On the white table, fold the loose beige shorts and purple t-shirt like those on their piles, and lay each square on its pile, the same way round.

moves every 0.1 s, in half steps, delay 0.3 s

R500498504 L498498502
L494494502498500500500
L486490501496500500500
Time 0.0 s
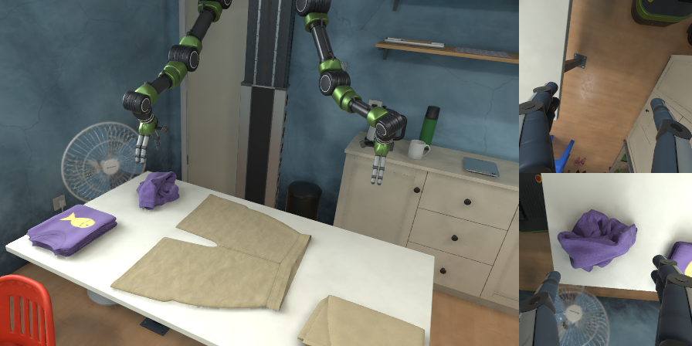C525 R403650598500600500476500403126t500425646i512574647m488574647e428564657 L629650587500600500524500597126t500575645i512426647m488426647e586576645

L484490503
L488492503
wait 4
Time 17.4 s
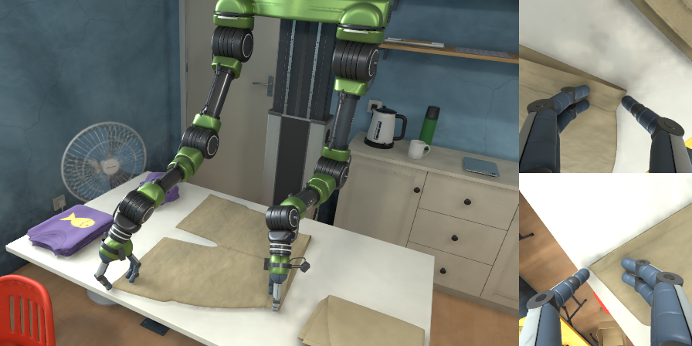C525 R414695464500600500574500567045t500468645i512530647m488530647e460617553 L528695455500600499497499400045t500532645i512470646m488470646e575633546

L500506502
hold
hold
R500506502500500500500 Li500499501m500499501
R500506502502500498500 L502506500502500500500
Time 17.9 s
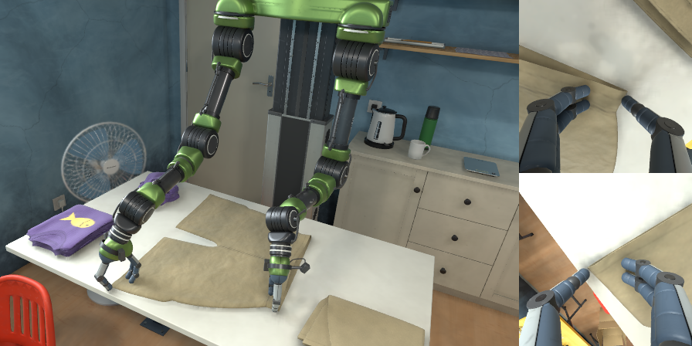C525 R414696464500600500574500567045t500468645i512530646m488530646e460616553 L528695455499600500497500400045t500532645i512470646m488470646e575633546

R500508502504500496500 L502506500506500500500i500499501
R500506502506500494500 L502506500508500499500m500499501
R500506502506500494500 L500506502508500499500m500499501
hold
Ri500499500
hold
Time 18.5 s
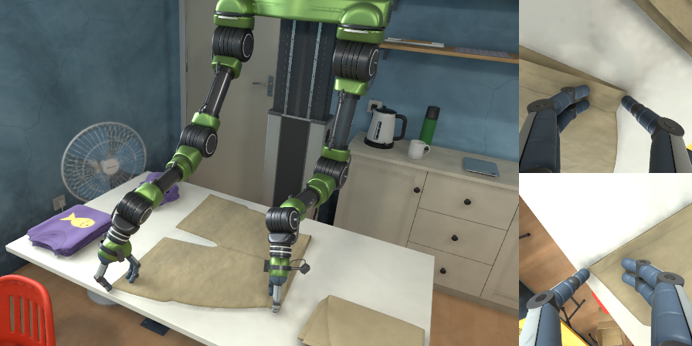C525 R414696464503600502574497567045t500469645i512531647m488531647e458614550 L528696455500600503497503400045t500532645i512470647m488470647e574633544

Rm500499500 Lm500498500
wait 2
Rt500504501i500494500m500495500 Lt500495500i500505500m500505500
Ri500495500
Rt500504500i500495500m500495500 Li500505500m500505500
Rt500505500i500495500m500495500 L502506502t500495500i500505500m500505500
Rt500506500i500495500m500495500 Li500505500m500505500
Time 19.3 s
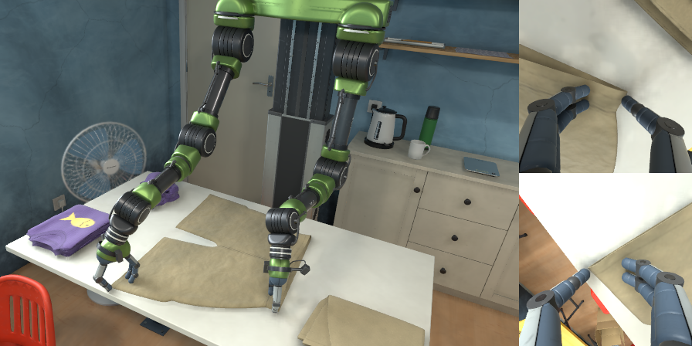C525 R414696464504600503574496567042t500470645i512529647m488529647e458614550 L528696455500600504497504400042t500530645i512471647m488471647e574633544

R504506506i500494500m500495500 Lt500495500i500505500m500505500
Rt500505500i500494500m500494500 Lt500495500i500505500m500505500
Rt500505500i500494500m500494500 Li500505500m500505500
Rt500505500i500494500m500494500 L502504502t500495500i500505500m500506500
Rt500505500i500494500m500494500 Lt500495500i500505500
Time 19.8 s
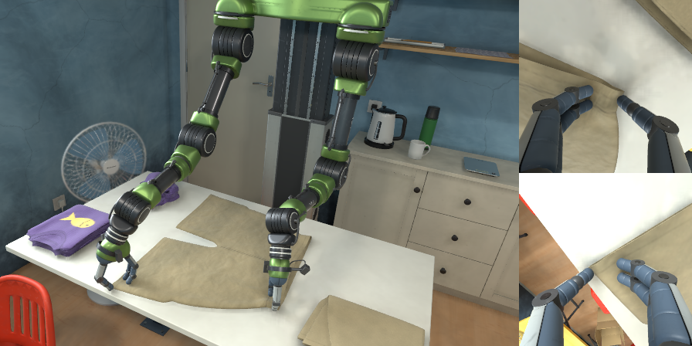C525 R414696464504600503574496567030t500475646i512523647m488523647e458614550 L528696455500600505497505400032t500524645i512475647m488475647e574633544

Rt500505500i500493499m500494499 Lt500495500i500505500m500506500
Rt500505500i500493499m500493499 Lt500495500i500506500m500506500
Rt500505500i500493499 L502506500t500495500m500506500
Rt500505500m500494500 Lt500495500i500506500m500506500
Rt500505500i500494500m500495500 Lt500495500i500506500m500506500
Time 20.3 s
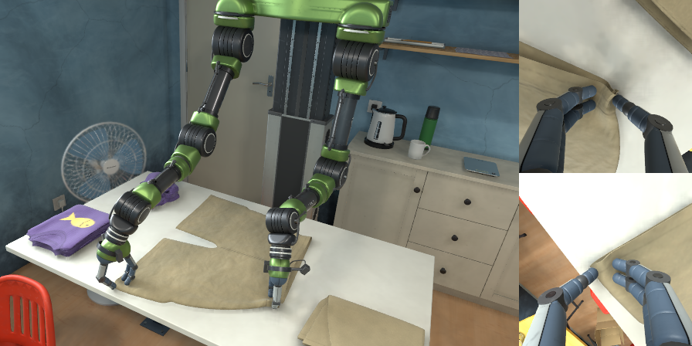C525 R414696464504600503574495567019t500481646i512517647m488517647e458614550 L528696455500600505497505400022t500518645i512479647m488480647e574633544

Rt500505500i500494500m500495500 L502506502t500495500i500506500m500506500
R500508504t500505500i500494500m500494500 Lt500494500i500506500m500506500
Rt500506500i500499500m500494500 Lt500494500i500506500m500507500
R500506502t500506499i500500499m500493499 L502506502t500494499i500507499m500507499
Rt500507499m500498499 Lt500493499i500504499m500502499
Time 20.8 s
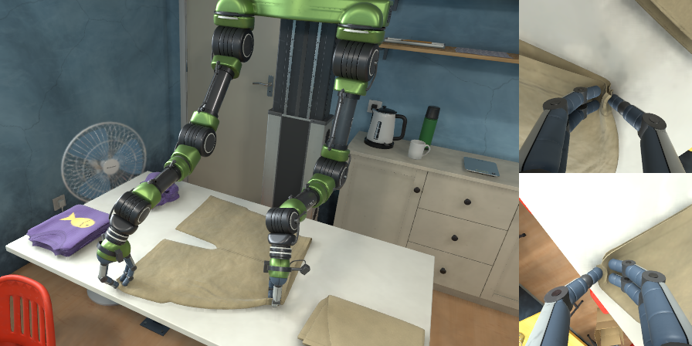C525 R414695464504600503574495567006t500488646i512512647m488510647e458614550 L528695455499600505497505400008t500511646i512486647m488486647e574633544

Rt500506497i500494498m500494497 L502506500t500492496i500507497m500508497
Rt500515492i500486495m500486494 Lt500483491i500515494m500515494
Rt500523486i500479491m500479490 Lt500475485i500522490m500523490
Rt500526484i500477489m500476488 Lt500474484i500523489m500524489
hold
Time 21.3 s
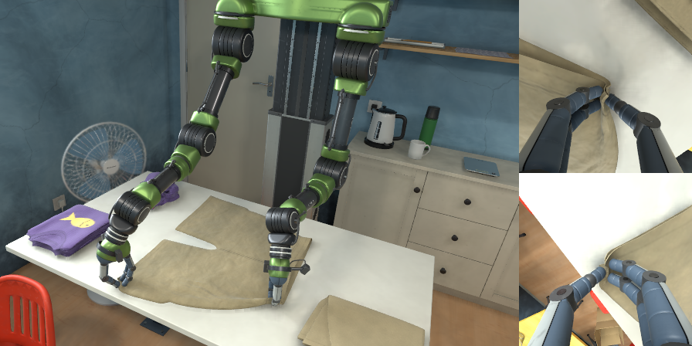C525 R414696464505600503574494567002t500492646i512513647m488509647e458614550 L528695455499600505497505400002t500507646i512488647m488488647e574633544

hold
hold
hold
L502506502
hold
hold
hold
R500506504
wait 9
R500500504500500502500 L502502502
R500492506 L502498504498500500500
R503482508496500504500 L502492504496500500500
R503470510494500504500 L504486506494500500500
R505456512492500507500 L505478508492500501500
R505446514493500509500 L505472510490500501500
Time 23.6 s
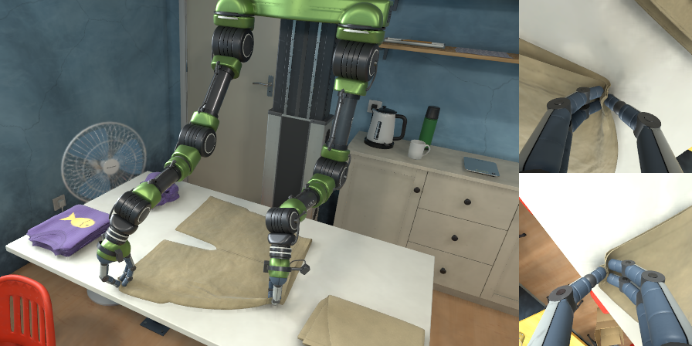C525 R414695464504600503574495567000t500493645i512512647m488508647e459615551 L528695455499600504497504400001t500506645i512489647m488488647e574633544

R507440518491500509500 L505468510488500503500
R508436522491500509500 L505466510488502503500
R510434525490498507500 L505464512488502503500
R512434531492498505500 L507464514490502503500
R515434535494496504500m500478489 L507464516492502503500
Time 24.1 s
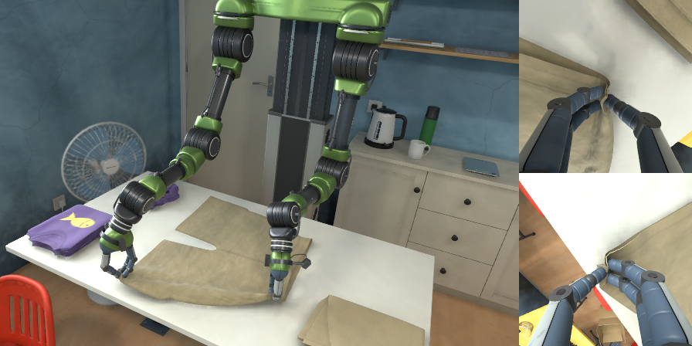C525 R415686466499600498574502567000t500493645i512512647m488508647e463622560 L528691456498600498497498400000t500506645i512489647m488489647e577634548

R515434539494498502500 L507466516494502502500
R517436545494498502500 L507468518494502502500
R520438549494498502500i500478490 L507468520494502502500
R522440555496496502500 L510468521494504502500
R524440558496496504500 L510468523494504502500
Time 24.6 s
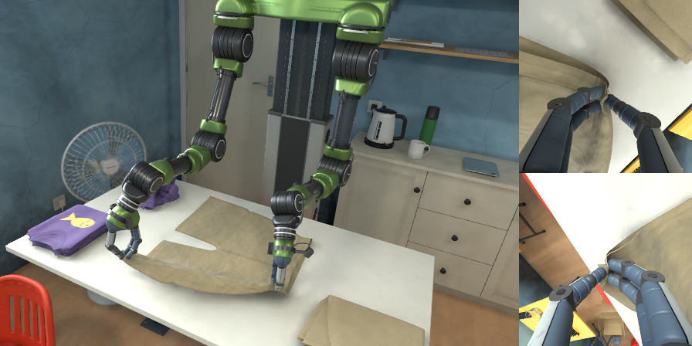C525 R417673473496600492573508568000t500493645i512512647m488508647e467627569 L529684459496600492495492400000t500506645i512489647m488489647e580634553

R527442562496496502500 L510470525494504502500
R529446566494498502500 L510472525494502502500
R527452566494498502500 L508474526494502502500
R525458562 L508478524494502500500
R522464555496498502500 L508480522
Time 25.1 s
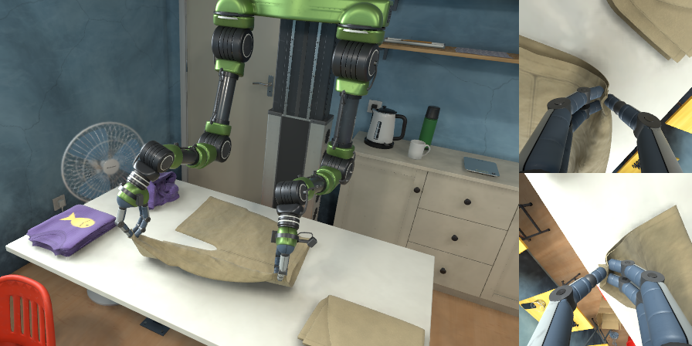C525 R422661483494599488571512569000t500493645i512511647m488508647e471631580 L531678463495599488493488401000t500506645i512489647m488489647e583634559

R519470547 L507486518496502500500
R517478537498498502500 L505488514
R512484529 L505492512
R507490520
hold
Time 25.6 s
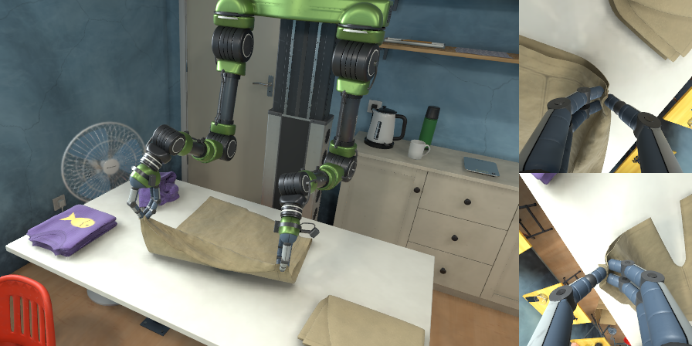C525 R426653495493599485570516569000t500493645i512511647m488508647e475633589 L532674467494599485492485402000t500506645i512489647m488489647e586634563

hold
hold
hold
hold
R502498502 B499500500
B493500500
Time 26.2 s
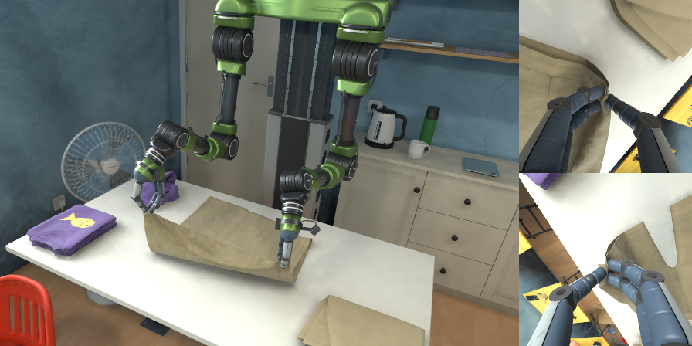C525 R427652497492599485570516570000t500493645i512511647m488508647e476633591 L533673468494599485492484402000t500506645i512489647m488489647e587634564

B480500500
L502496506498500502500 B465500500
B452500500
B443500500
B437500500
B436500500
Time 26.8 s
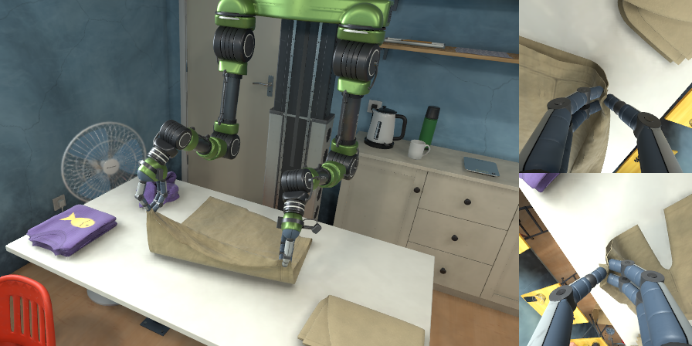C525 R431652505492599485570516570000t500493645i512511647m488508647e482633603 L536673476493599485492485402000t500506645i512489647m488489647e593634576

B440500499
B448500499
B458500500
L500502496 B470500500
B485500500
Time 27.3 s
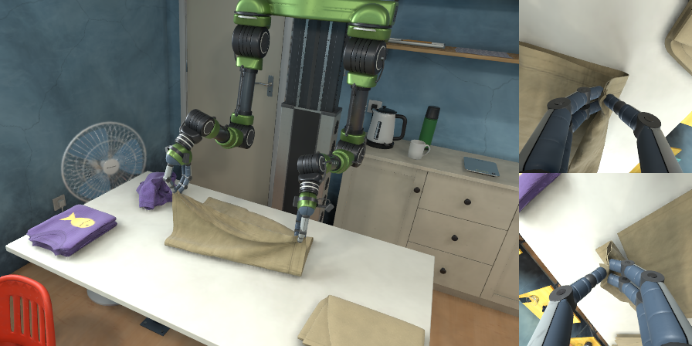C525 R445651536492599485570516569000t500493645i512511647m488508647e495633630 L550672506493598484492484402000t500506645i512489647m488489647e605634603

hold
hold
hold
hold
hold
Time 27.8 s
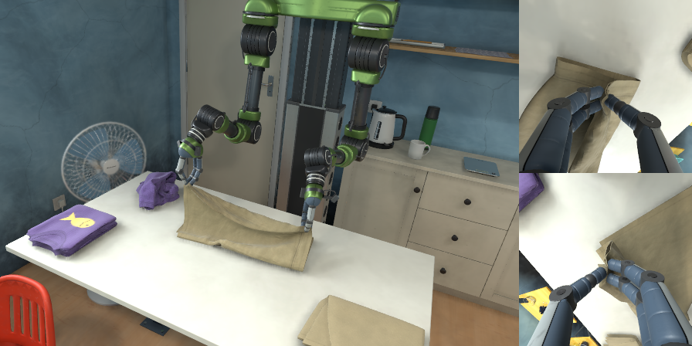C525 R450651545492598485570516569000t500493645i512511647m488508647e498633638 L555673515493598484492484402000t500506645i512489647m488489647e609634611

hold
hold
hold
hold
hold
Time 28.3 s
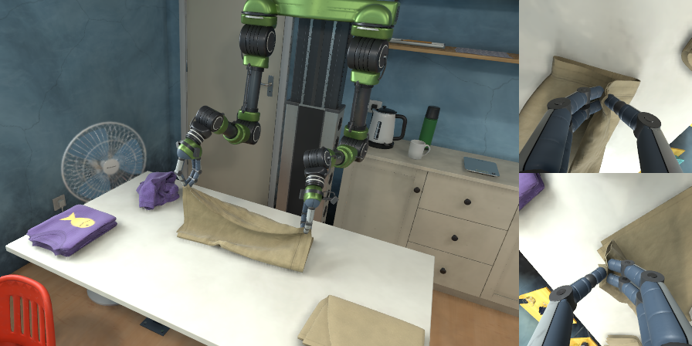C525 R449651545492599485570516569000t500493645i512511647m488508647e498633638 L554673515493598484492484402000t500506645i512489647m488489647e609634611

hold
hold
hold
hold
hold
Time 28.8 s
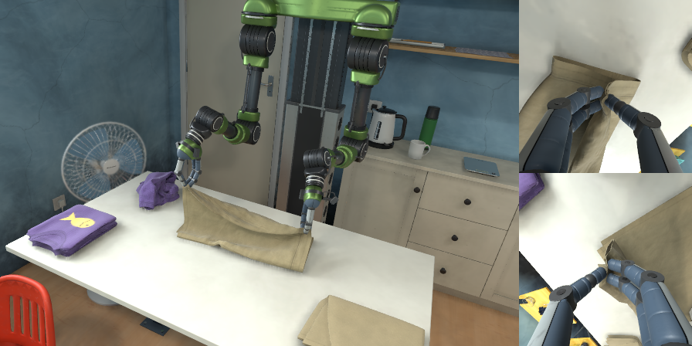C525 R449652544492599485570516569000t500493645i512511647m488508647e498633638 L554673515493599485492484402000t500506645i512489647m488489647e609634611

R502502506
R505504514 L502500504498500500500
R508508524498500500500 L503502508496500502500
R510512533 L505502512
R511518541496502502500 L505504514494500502500
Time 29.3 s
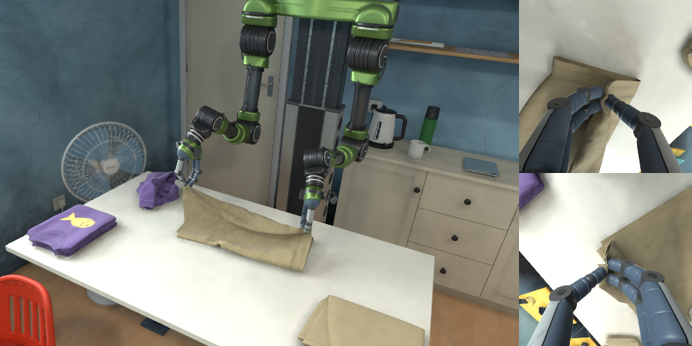C525 R449652544492599485570516570000t500493645i512511647m488508647e498633638 L554673515493599485492484402000t500506645i512489647m488489647e609634611

R514524549494502502500 L505506516494500502500
R516530557494502502500 L505510518492500503500
R519536565494502502500 L505512520490500505500
R519540567494502502500 L507514520490500505500
R521542569494502502500 L507516520490500505500
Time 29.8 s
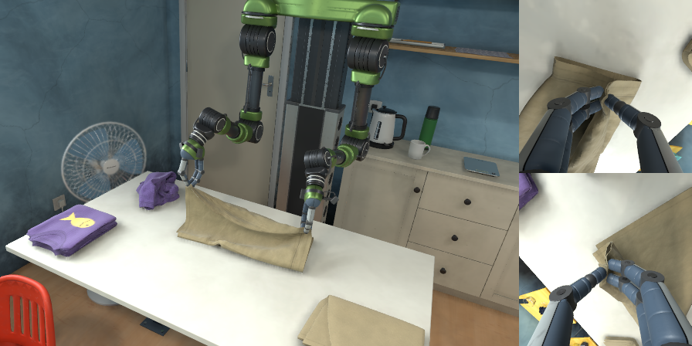C525 R451655552491598483570518569000t500493645i512511647m488508647e503634648 L555674517491598481492481402000t500506645i512489647m488489647e612633614

R521544567494502502500 L508518522490500505500
R521546567494502502500 L508520522490500505500
R519548565494502502500 L508522522490500505500
R519548565494502502500 L507522520490500505500
R517550565492502503500 L507522520490498505500
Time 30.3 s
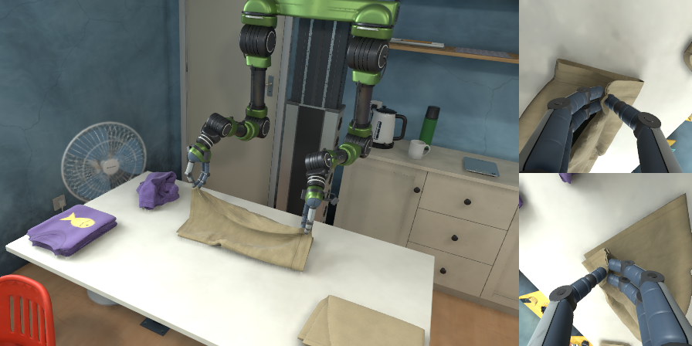C525 R455664564490597479571522567000t500493645i512511647m488508647e511633665 L556677520488596475493474404000t500506645i512489647m488489647e617632620

R519552565492502503500 L508522522488498505500
R519554563492504503500 L508524522488500505500
R518556561492504503500 L506526522488500505500
R516558559492504503500 L506530522490500505500
R516560559490504503500 L506532522490500505500
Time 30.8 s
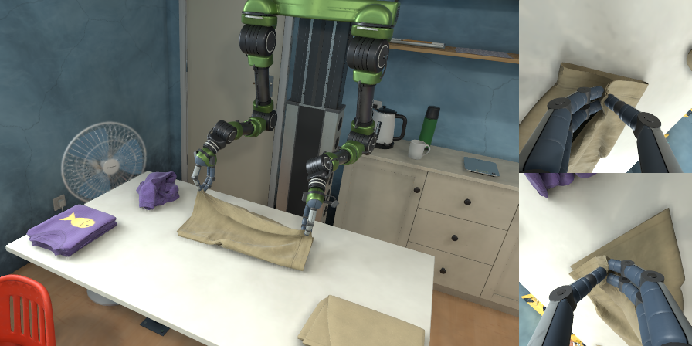C525 R459674577488596474572526565000t500493645i512511647m488508647e520628680 L557682524485594468494467406000t500506645i512489647m488489647e622630625

R516556553490504503500 L505532520492500505500
R514552549492504503500 L505530518492500505500
R511544539494502502500 L505526514492500503500
R508540533496502500500 L505522512494500502500
R506530526496502500500 L503518510
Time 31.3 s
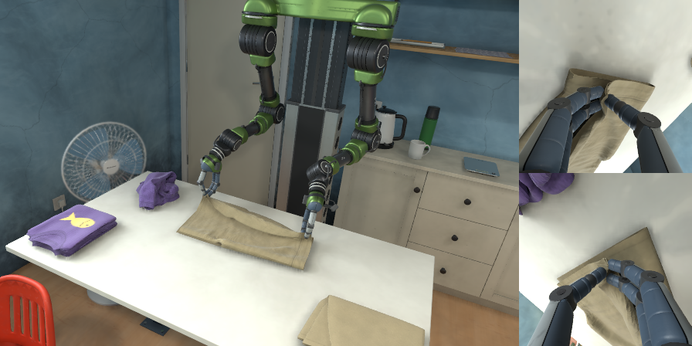C525 R462685588485594469573532561000t500493645i512511647m488508647e528622689 L558688528482591462495461408000t500506645i512489647m488489647e626628628

R505524520 L502512506496500502500
hold
hold
hold
hold
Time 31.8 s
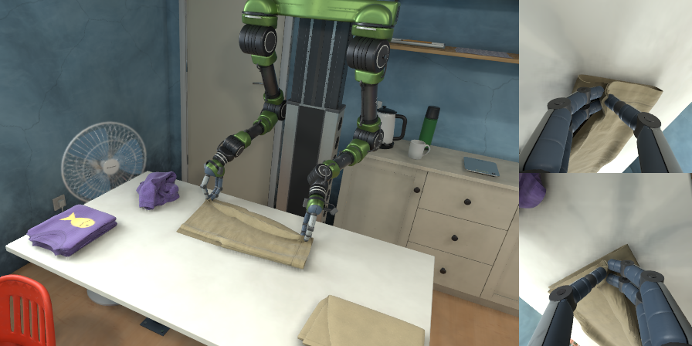C525 R464692594485593466574534559000t500493645i512511647m488508647e532620691 L559692530481589459496457410000t500506645i512489647m488489647e628627628

R498500502t500524485i500479490 L500500500t500475485i500521490
R498500500t500514491i500488494m500489494 Lt500486491i500512494m500513494
Rt500492499i500507499m500509499 Lt500509499i500493499m500494499
R496498500502500500500t500476500i500519500m500520500 L500498500t500523500i500480500m500481500
Rt500473501i500522500m500524501 L500496500t500527501i500478501m500478500
R498496500504502498500t500480501m500520501
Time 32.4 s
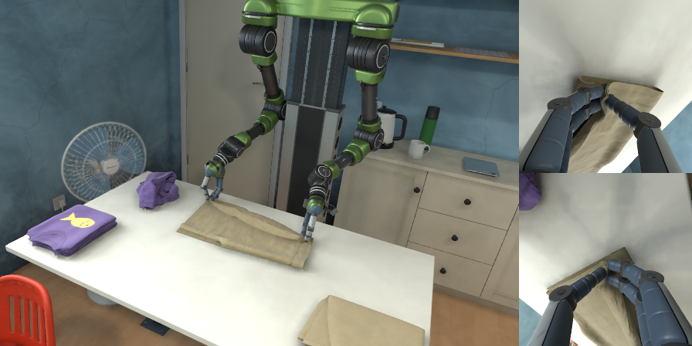C525 R464693594485593466574534559000t500492645i512511646m488507646e532620691 L559692530481589459496457410001t500507645i512490646m488489647e628627628

R500494500504502498500t500492500i500507500m500510500 L500494500t500509500i500492500m500493500
R500492500506502498500t500499500 L500494502t500502500
R498490500506502498500 L500490502t500499500i500497500
R498488500506502496500 L500488502
R498486500508504495500 L502484502502500500500i500499500
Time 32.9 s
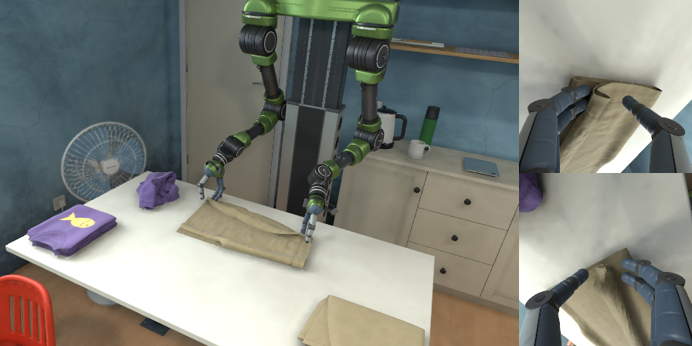C525 R463692595485594468574532559048t500466645i512532646m488532647e531620691 L559691530481589458496457410049t500534646i512469647m488468647e628627629

R498482500508506493500m500499500 L502480504504498500500i500501500
R496476500510508493500 L504476504506494500500i500501500
R494470500510508493500 L504470504508492499500
R494464498512510493500 L506464504510492499500
R492458499512510493500 L506458504510492499500
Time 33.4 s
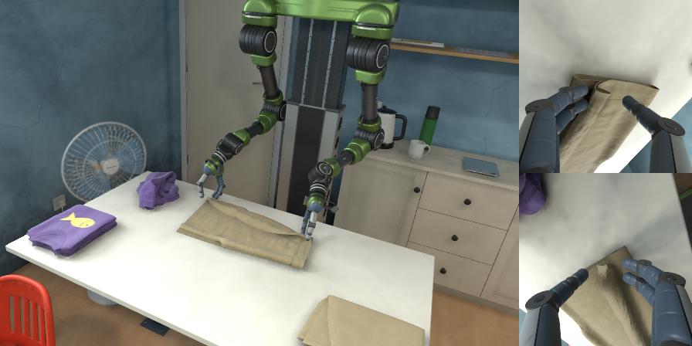C525 R463690595487595473577527558048t500467645i512532646m488532647e530621690 L559689530481589459497458409048t500533646i512468647m488468647e629627629

R490452499511510491500 L508452503510494499500
R490450499511510491500 L508450503510494499500
R494462498 L506462504
hold
hold
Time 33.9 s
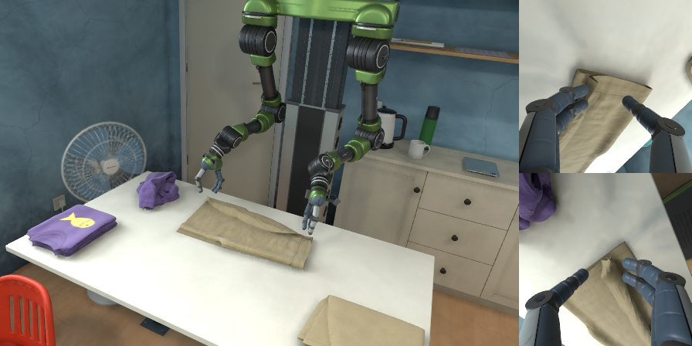C525 R462682595491598481582518554048t500467645i512532646m488532647e527623687 L560681531483592464501464407048t500533646i512468647m488468647e629627629

hold
R500500502
hold
hold
hold
R500502500 L502500498
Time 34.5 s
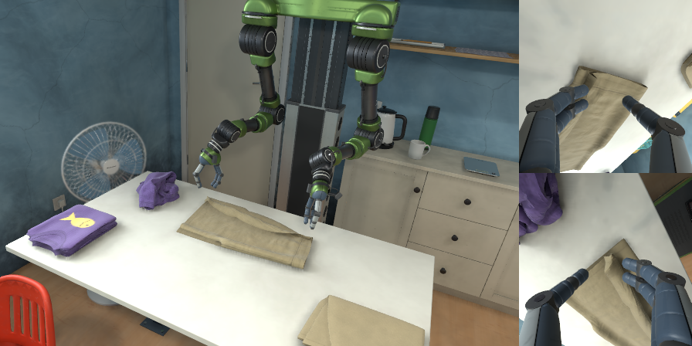C525 R461678595493598484583515553048t500467645i512532646m488532647e526624686 L561677531484593466502466406048t500533646i512468647m488468647e628627630

hold
L502500498500498500500
hold
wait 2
R500498496500502500500t500496500i500504500m500505500 L496500500502498500500t500504500i500496500m500496500
R501498492502506500500t500487500i500513500m500513500 L494500498502494500500t500512500i500488500m500488500
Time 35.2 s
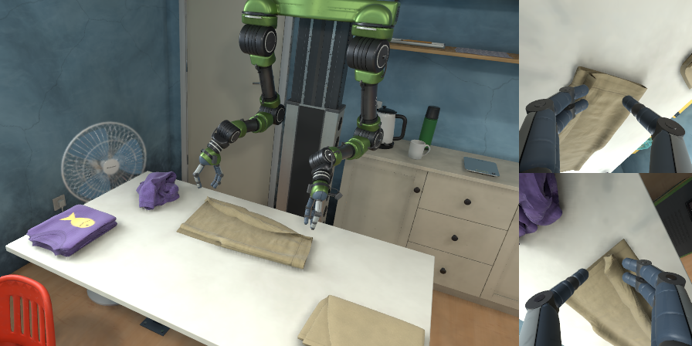C525 R461679594492598484583515553048t500467645i512532646m488532647e526624686 L561677531484593466503466406048t500533646i512468647m488468647e628627629

R503498486502510498500t500479500i500521500m500521500 L488500497504490500500t500520500i500480500m500480500
R505500482502514498500t500475500i500526500m500525500 L486498495506484500500t500525500i500475500m500475500
R506498473502518496500t500475500i500523500m500523500 L479498493510480501500t500527500i500473500m500475500
R508498469504522496500t500480500i500520500m500520500 L477498494512476501500t500520500i500480500m500481500
R509496463504528496500t500488500 L471500492514470503500i500488500m500488500
R511498461504530494500t500492499i500509499m500509499 L469500492516466501500t500507499i500493499m500491499
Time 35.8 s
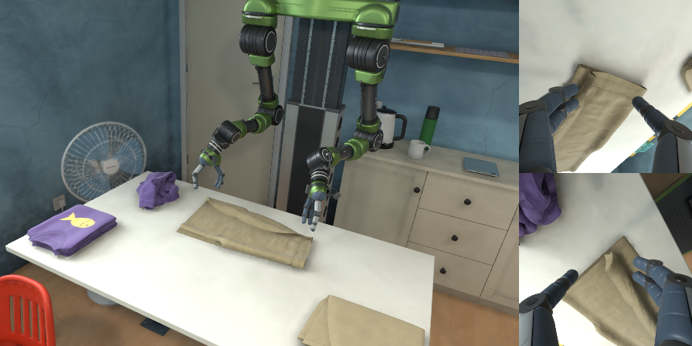C525 R461679592492599485586514548095t500444646i512555647m488555647e522626684 L560677531486594468509469405094t500556646i512445647m488445648e626629625

R511498459504534494500t500496500i500504500 L467500492516464501500m500495499
R511498459504534494500 L467500492516464501500
R513498459506534494500 L468500494516464503500
R513498461506534494500 L468500494518464503500i500499500
R513498461506534494500 L468500496518462503500
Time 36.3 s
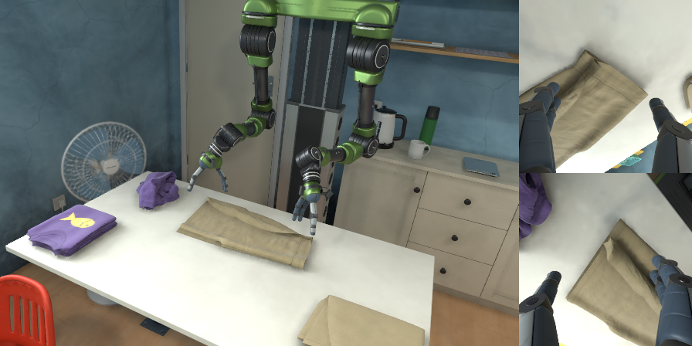C525 R463678585494599489595509531126t500425645i512574646m488573647e513630676 L554678529491596475530478407126t500574645i512427647m488427647e617632615

R511498463506534494500 L468502496518462503500
R512500465504534494500 L468502498518462503500
R512500467504534494500 L468502498516464501500
R512502467504532494500 L468504500514468499500
R514504465504530496500 L466508500512472499500
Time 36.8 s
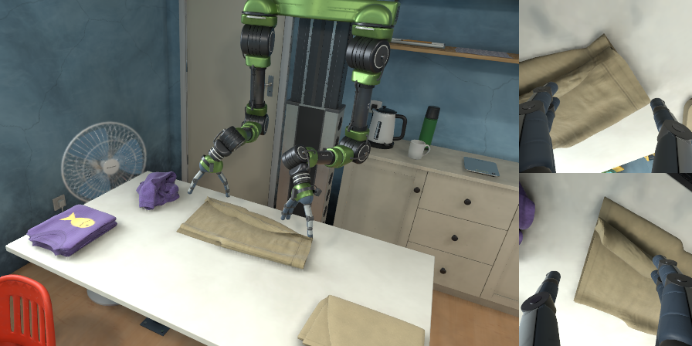C525 R466678577496600494600504507126t500425646i512574647m488573646e507633663 L547678528495599485553490416126t500575645i512426647m488426647e606634605

R514510465504528496500 L464514503510474499500
R513518463504526498500 L462518503508474499500
R512524465504526498500 L462524505508476497500
R512528467504526498500 L464528505508476497500
R512532471504526498500 L468530504508476497500
